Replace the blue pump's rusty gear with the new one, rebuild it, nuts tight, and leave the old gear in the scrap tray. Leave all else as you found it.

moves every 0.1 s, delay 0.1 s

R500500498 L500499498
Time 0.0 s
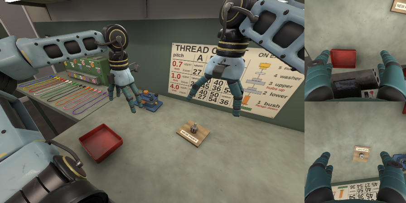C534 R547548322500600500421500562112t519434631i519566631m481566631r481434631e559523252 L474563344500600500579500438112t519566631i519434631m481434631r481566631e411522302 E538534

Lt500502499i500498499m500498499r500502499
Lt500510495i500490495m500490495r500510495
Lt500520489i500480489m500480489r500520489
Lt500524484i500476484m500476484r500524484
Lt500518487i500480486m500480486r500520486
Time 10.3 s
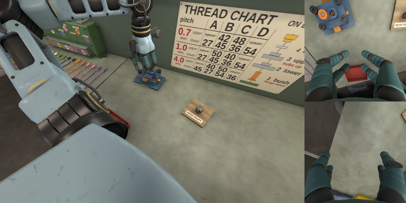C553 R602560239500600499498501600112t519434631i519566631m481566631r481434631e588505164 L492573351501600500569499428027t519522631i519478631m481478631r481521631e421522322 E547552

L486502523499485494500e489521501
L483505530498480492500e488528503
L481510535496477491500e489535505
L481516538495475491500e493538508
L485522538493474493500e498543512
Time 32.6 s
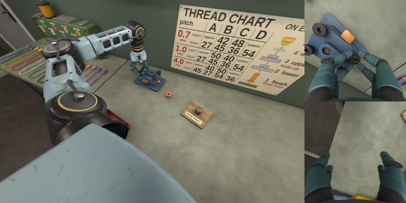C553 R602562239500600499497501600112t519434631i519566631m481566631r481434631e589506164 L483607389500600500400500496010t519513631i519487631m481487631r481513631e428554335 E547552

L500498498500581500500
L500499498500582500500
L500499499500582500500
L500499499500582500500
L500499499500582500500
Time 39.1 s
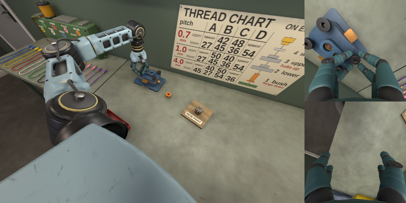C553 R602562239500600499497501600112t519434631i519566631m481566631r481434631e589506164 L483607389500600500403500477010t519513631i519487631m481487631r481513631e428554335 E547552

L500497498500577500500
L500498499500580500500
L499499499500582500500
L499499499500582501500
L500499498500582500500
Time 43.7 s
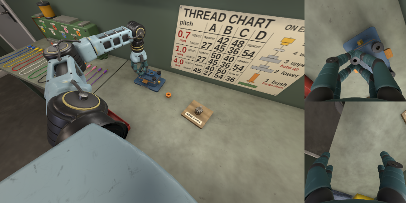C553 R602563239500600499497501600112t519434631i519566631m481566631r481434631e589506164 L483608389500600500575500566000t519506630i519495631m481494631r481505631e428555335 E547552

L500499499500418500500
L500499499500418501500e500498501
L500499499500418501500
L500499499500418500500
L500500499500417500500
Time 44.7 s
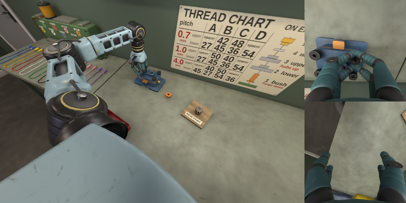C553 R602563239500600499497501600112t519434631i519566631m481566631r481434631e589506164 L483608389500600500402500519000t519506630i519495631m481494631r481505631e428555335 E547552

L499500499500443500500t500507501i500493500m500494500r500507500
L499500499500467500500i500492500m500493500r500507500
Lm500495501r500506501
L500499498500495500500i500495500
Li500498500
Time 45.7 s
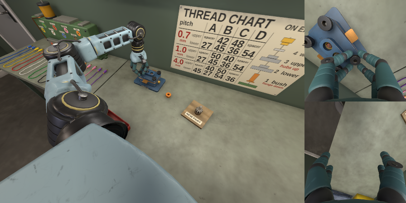C553 R602563239500600499497501600112t519434631i519566631m481566631r481434631e589506164 L483608389500600499407500464009t519513631i519487631m481487631r481513631e428555335 E547552

L500495499500567500500
L500496499500576500500
L499498499500580500500
L499499499500581500500
L499499499500581500500
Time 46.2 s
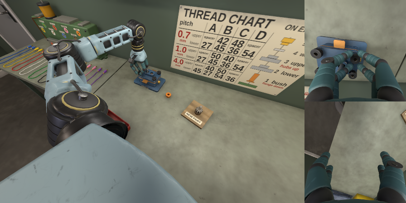C553 R602563239500600499497501600112t519434631i519566631m481566631r481434631e589506164 L483607389500600500418500558009t519513631i519487631m481487631r481513631e428555335 E547552

L500499498500581500500
L500499498500581500500
L500499498500581500500
L500499499500581500500
L500499499500581500500
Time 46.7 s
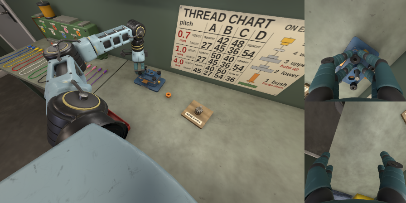C553 R602563239500600499497501600112t519434631i519566631m481566631r481434631e589506164 L483607389500600500514500599009t519513631i519487631m481487631r481513631e428555335 E547552

L500500499500581500500
L500500499500581500500e499497501
L500499499500581500500
L500499499500581499500
L500499498500581499500
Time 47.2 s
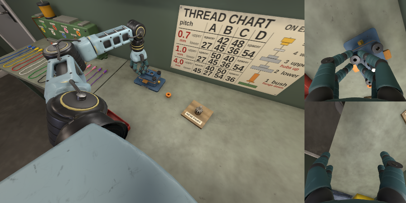C553 R602563239500600499497501600112t519434631i519566631m481566631r481434631e589506164 L483607389499600500590500543009t519513631i519487631m481487631r481513631e428555335 E547552

L499499498500581500500
L499499499500581500500
L499499499500581500500
L500499499500581500500
L500499499500581500500
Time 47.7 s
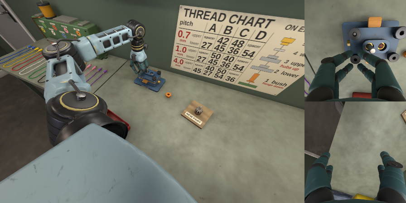C553 R602563239500600499497501600112t519434631i519566631m481566631r481434631e589506164 L483607389500600500572500430009t519512631i519487631m481487631r481513631e428554335 E547552

L500500498500581500500
L500501499500581500500t500495500i500504501m500505500r500494500
L500502499500581500500
L500503499500578500500t500494500i500505500m500506500r500494500
L500502499500557500500t500495500i500506500m500506500r500495500
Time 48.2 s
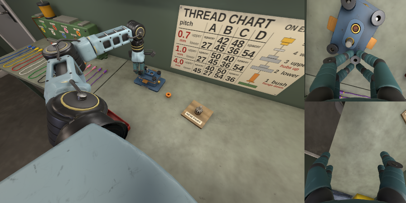C553 R602563239500600499497501600112t519434631i519566631m481566631r481434631e589506164 L483608389500600500471500404001t519508631i519491632m481492631r481508631e428555335 E547552

L500501498500533500500t500497499i500505498m500505498r500495498
Lt499493497i500512495m500511495r500488495
Lt499489494i500518491m500516491r500482491
Lt499491496i500516493m500514493r500484492
Lt500493497i500513494m500512495r500487494
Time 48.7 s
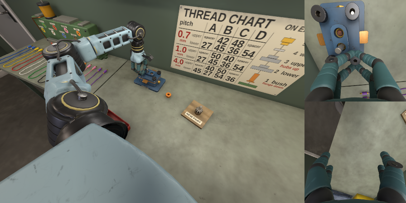C553 R602563239500600499497501600112t519434631i519566631m481566631r481434631e589506164 L483608389500600500445500416000t519505631i519494631m481495631r481506631e428555335 E547552

L500499499500496500500t500492497
L500499499500476500500m500513494r500486494
L500499499500452500500i500514493r500486493
L500500499500433500500
L500500499500424500500t500491496m500514493r500485493
L500499499500421500500t500490495i500516492m500516492r500484492
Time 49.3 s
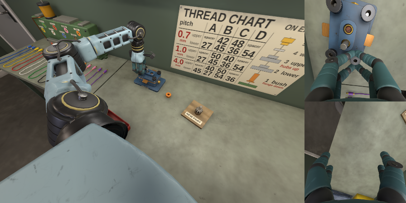C553 R602563239500600499497501600112t519434631i519566631m481566631r481434631e589506164 L483608389500600500481500402000t519505631i519494631m481494631r481506631e428555335 E547552

L500499499500419500500t499489494i500517491m500517491r500483491
L500499499500419500500
L500499499500419500500
L500499499501419500500
L500499499501419500500e499497501
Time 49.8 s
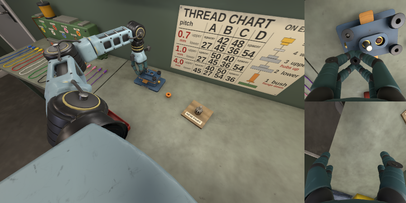C553 R602563239500600499497501600112t519434631i519566631m481566631r481434631e589506164 L483608389500600499584500446000t519504631i519494631m481494631r481505631e428555335 E547552

L500499499501418500500
L500499499500418500500
L500499499500419500500
L500499499500419500500
L500499499500419500500
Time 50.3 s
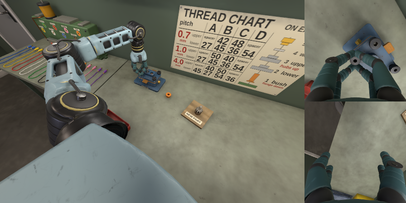C553 R602563239500600499497501600112t519434631i519566631m481566631r481434631e589506164 L483608389500600500586500551000t519504631i519494631m481494631r481505631e428555335 E547552

L499499498500419500500
L499499498500419500500
L500499499500419500500
L500499499500419500500
L500499499500419500500
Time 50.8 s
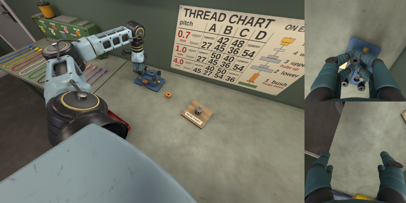C553 R602563239500600499497501600112t519434631i519566631m481566631r481434631e589506164 L483608389500600500494500600000t519504631i519494631m481494631r481505631e428555335 E547552

L500499498500419500500
L500499498500419500500
L500499499500419500500
L499499499500419500500t500490495m500516491
L499499499500419500500t500494497i500511494m500511494r500489494
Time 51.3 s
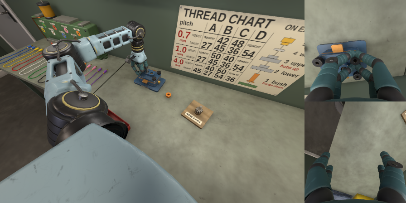C553 R602563239500600499497501600112t519434631i519566631m481566631r481434631e589506164 L483608389500600500408500540000t519504631i519494631m481494631r481505631e428555335 E547552

L499499499500422500500t500502499i500501498m500501498r500499498
L500499499500443500500t500508501i500494500m500493500r500507500
L500499499500467500500i500494500m500493500r500507500
Li500494500
Lt500502500
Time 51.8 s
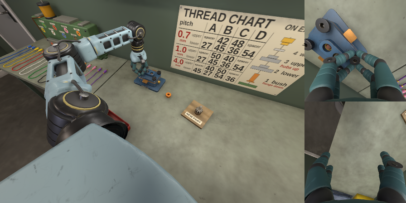C553 R602563239500600499497501600112t519434631i519566631m481566631r481434631e589506164 L483608389500600500408500461006t519511631i519489631m481489631r481511631e428555335 E547552

hold
hold
L500496498i500500501
L500492498
L500490499
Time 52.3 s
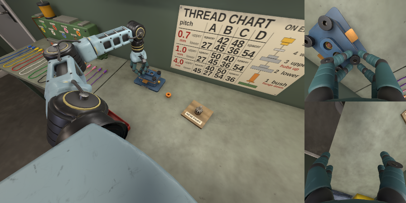C553 R602563239500600499497501600112t519434631i519566631m481566631r481434631e589506164 L483607389500600500409500459010t519513631i519486631m481487631r481513631e428555335 E547552

L500490499500503500500t500506500i500495500m500494500r500506500
L499492499500522500500t500512500i500489500m500488500r500512500
L499493498500544500500
L498493498500562500500m500493500
L498493498500570500500
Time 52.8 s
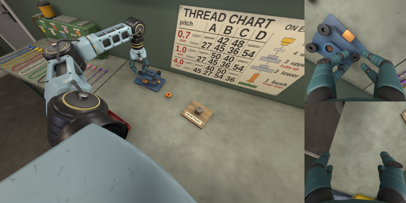C553 R602563239500600499497501600112t519434631i519566631m481566631r481434631e589506164 L483604389500600500400500494031t519524631i519477632m481476631r481523631e428555335 E547552

L498494498500573500500
L498494498500574500500
L497495498500575500500
L497495498500575500500
L497496498500575500500
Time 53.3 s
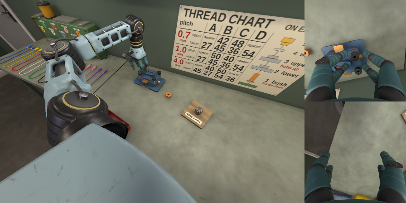C553 R602563239500600499497501600112t519434631i519566631m481566631r481434631e589506164 L482602389500600500441500581033t519525631i519476631m481475631r481525631e428554335 E547552

L497496498500574500500
L497496498500574500500
L497497498500574500500
L497497498500575500500
L496498498500575500500
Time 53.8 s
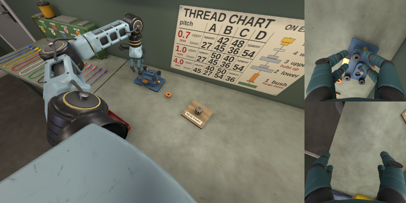C553 R602563239500600499497501600112t519434631i519566631m481566631r481434631e589506164 L481601388500600500537500593033t519525631i519476631m481475631r481525631e427554335 E547552

L496498498500575500500
L496499498500574500500
L497500498500574500500
L497501498500574499500
L497502498500575499500
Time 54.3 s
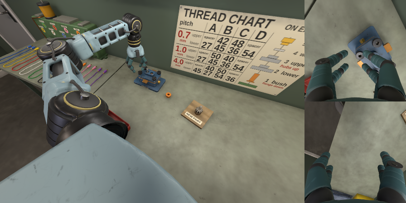C553 R602563239500600499497501600112t519434631i519566631m481566631r481434631e589506164 L480601388499600500596501528033t519525631i519476631m481475631r481525631e426553334 E547552

L497502498500575499500
L497503498500575500500
L497505498500574500500
L498507498500574500500
L498510498500571500500
